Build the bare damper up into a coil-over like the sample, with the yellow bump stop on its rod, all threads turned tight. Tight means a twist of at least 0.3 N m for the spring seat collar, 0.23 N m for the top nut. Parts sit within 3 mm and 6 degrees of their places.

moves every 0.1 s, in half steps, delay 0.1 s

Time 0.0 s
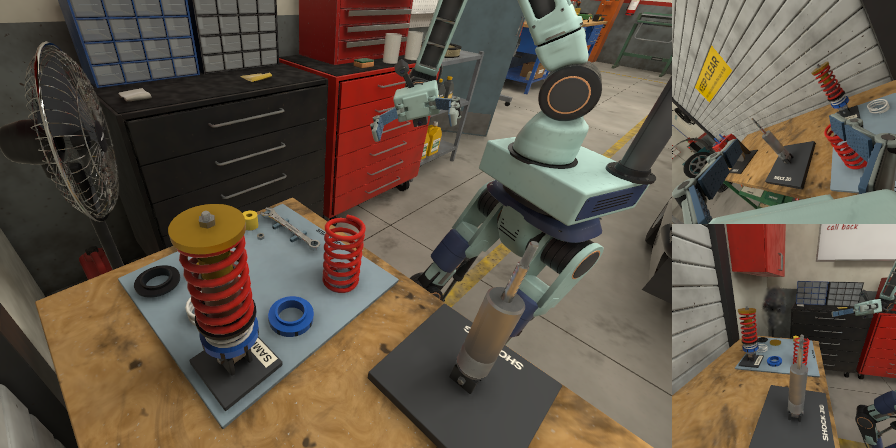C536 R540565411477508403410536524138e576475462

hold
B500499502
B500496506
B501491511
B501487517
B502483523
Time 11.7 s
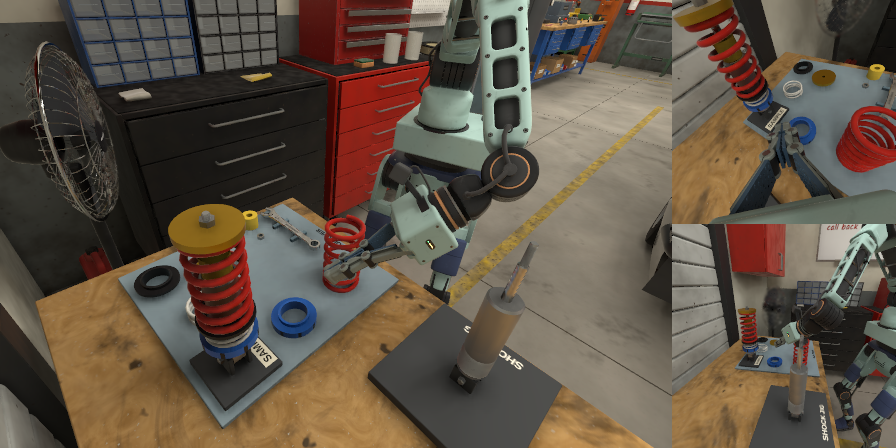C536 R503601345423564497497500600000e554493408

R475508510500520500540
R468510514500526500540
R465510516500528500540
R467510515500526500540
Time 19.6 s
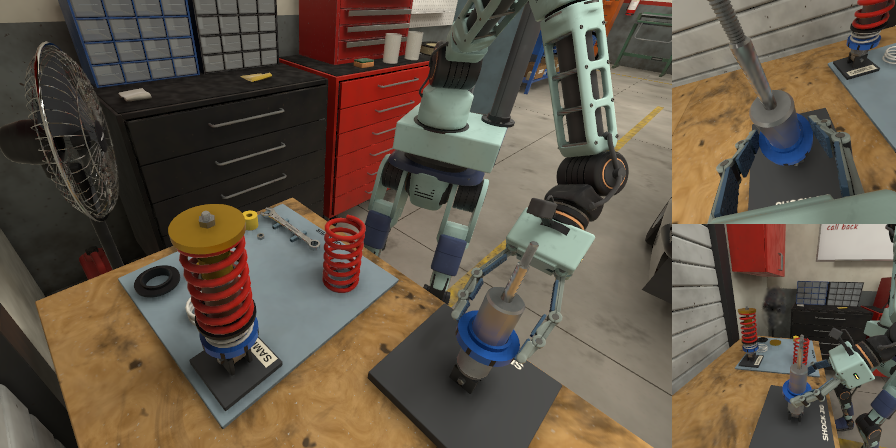C536 R560608324447564445428500570084e572491407

R501532497
R501516497
hold
R502502499500500500500
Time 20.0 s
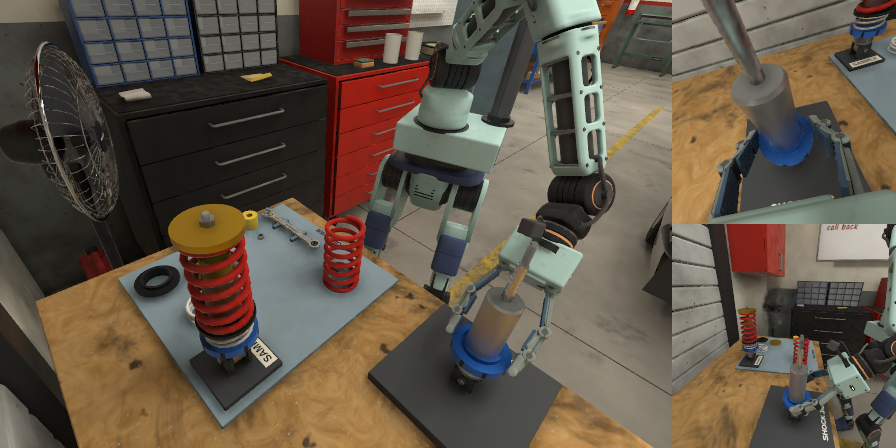C536 R560615324447564445428500570083e572496404

hold
hold
R502502499500500500510
hold
hold
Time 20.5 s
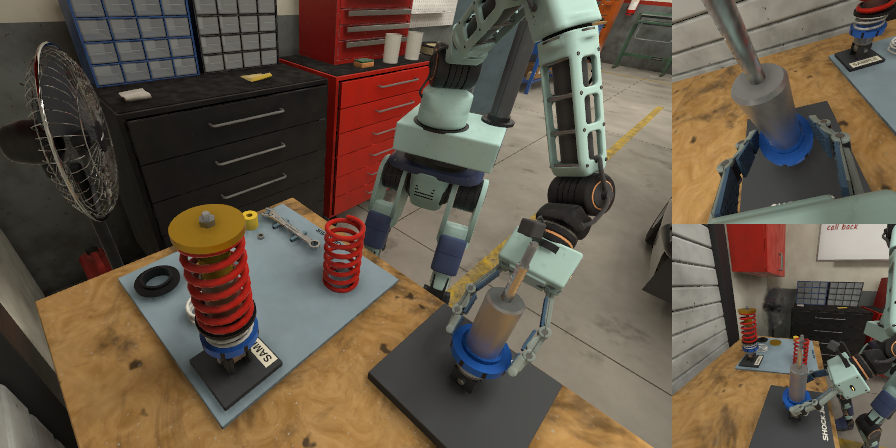C536 R560615324447564445428500569091e573496403

hold
R500500500498500501500
R502508503491500508500
R503514508484500516500
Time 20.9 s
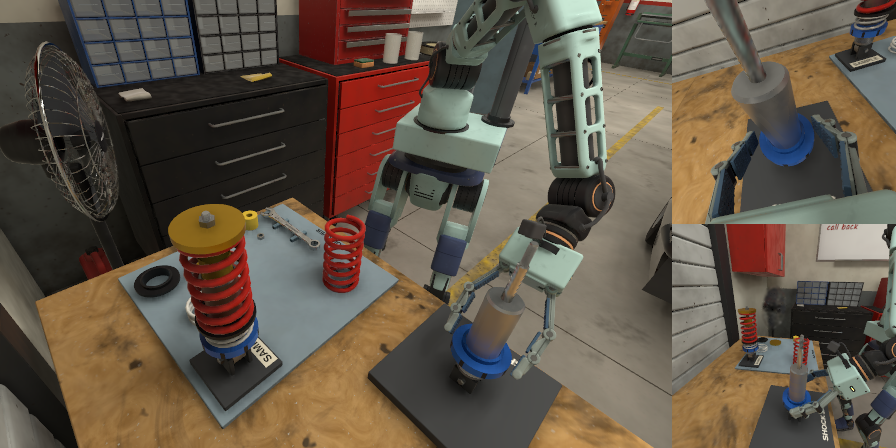C536 R560615324446563444428500570093e573496403

R507518510481500518500
R504516509479500519500
R498518516480500521500
R490516517483500518500
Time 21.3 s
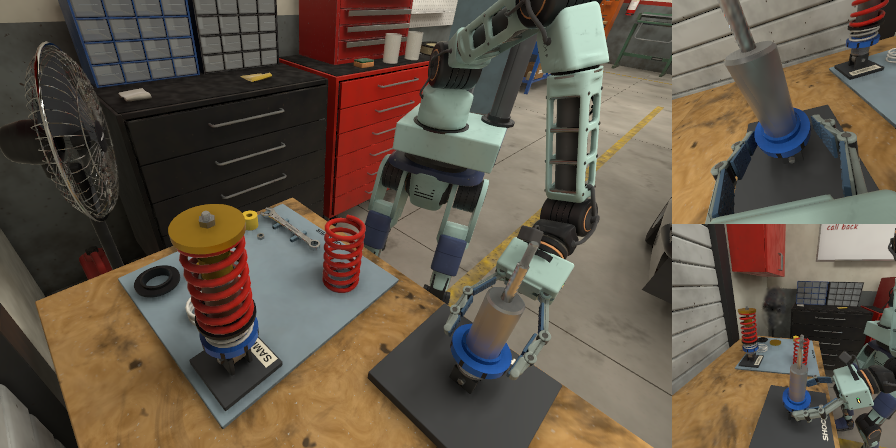C536 R561619326438546436428500569093e580504398

R471510489488500511500
R444506460
R428502443e460514491
R431502440503504501500e458512492
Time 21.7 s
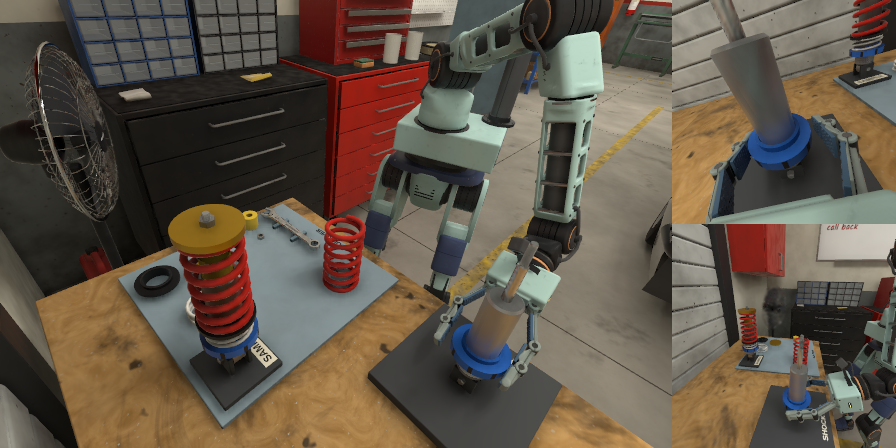C536 R553621319436537432427501569094e580513394

R464500454
R505500472
R542500508
R557500541
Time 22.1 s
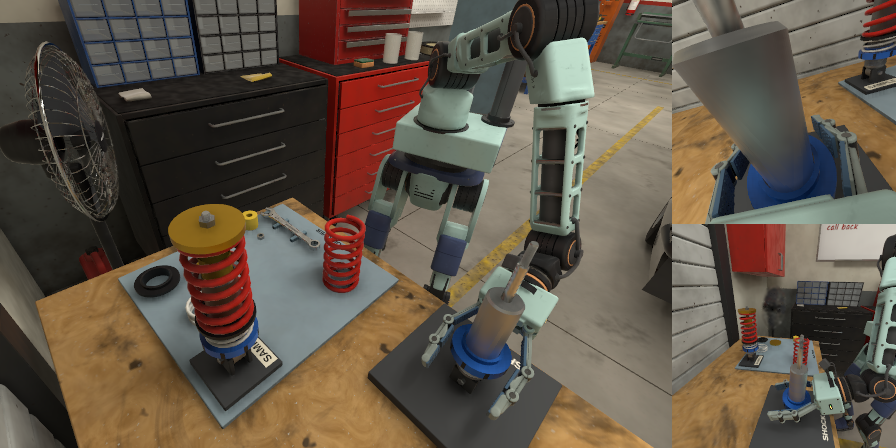C536 R551621313435537434428500570093e579515393

R565500560
R562500559
R530500548
R489500529
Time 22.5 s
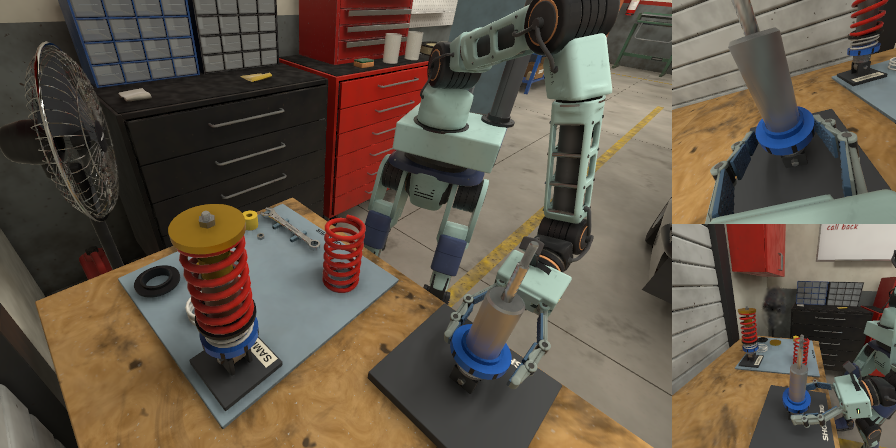C536 R562621325435537433428500569093e585513395

R457500493e472498497
R439500457e459506494
R428500443
R433500444
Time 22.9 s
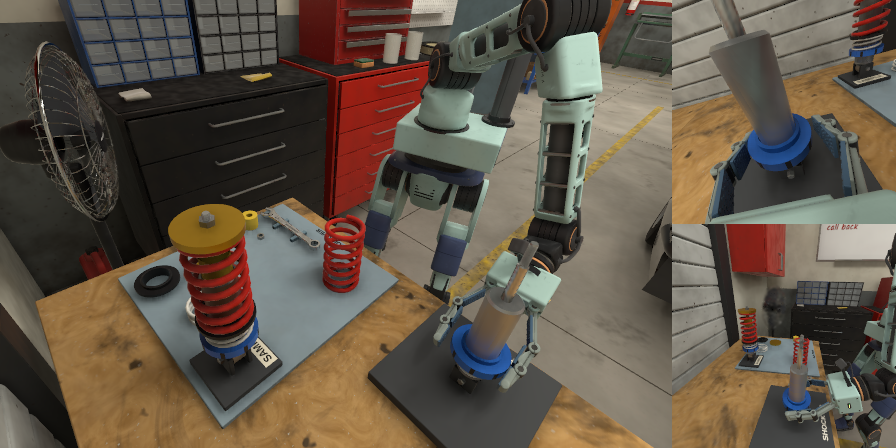C536 R553621319436538433428500569094e580513394

R467498455
R507498471
R542500508
R558502543
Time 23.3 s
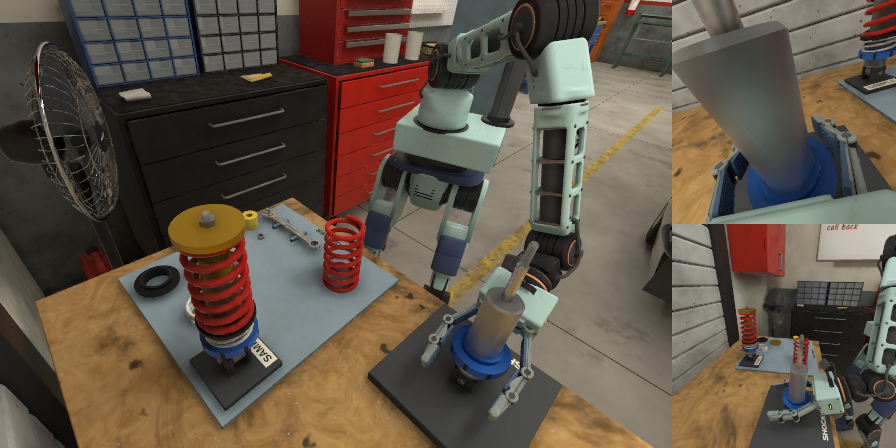C536 R552621314435537434428500570093e580515394

R566500562
R562500560
R530500548e511490505
R489500529
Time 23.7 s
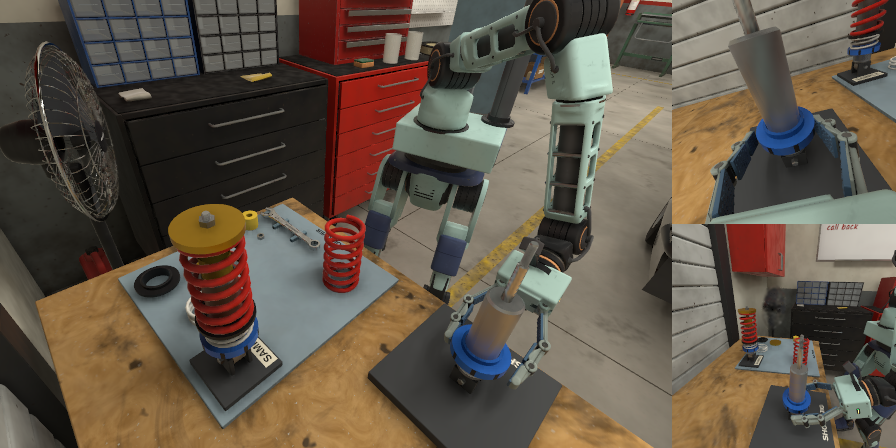C536 R562621325435537433428500569093e586513395

R457500493
R440500458
R428500443
R432500442
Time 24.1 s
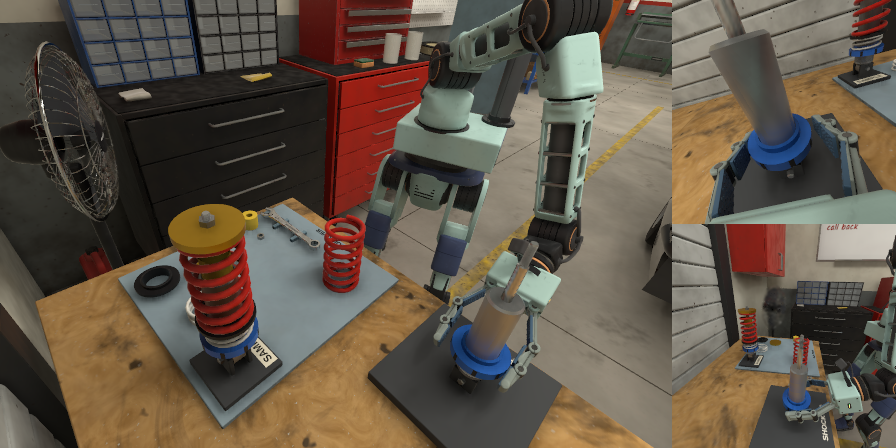C536 R555621321436538433428500569094e582512395

R467500455
R509500470
R543500507
R558500543e525492505
